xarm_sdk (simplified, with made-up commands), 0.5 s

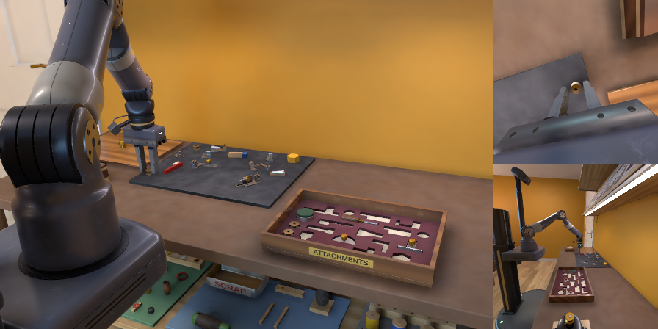R 572 266 27, 0 0 -100, 2 100 0, 31. Base. Camera -373 -537 515, 82 43 -38, 44 -89 -6
arm.set_servo_cartesian([571.5, 266.5, 27.5, -179.9, 0.0, 178.8])
arm.set_gripper_position(239)
base.move(0.0, 0.0, 0.0)

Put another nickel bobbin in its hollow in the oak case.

arm.set_servo_cartesian([571.6, 265.7, 28.0, -179.8, -0.1, 178.8])
arm.set_gripper_position(91)
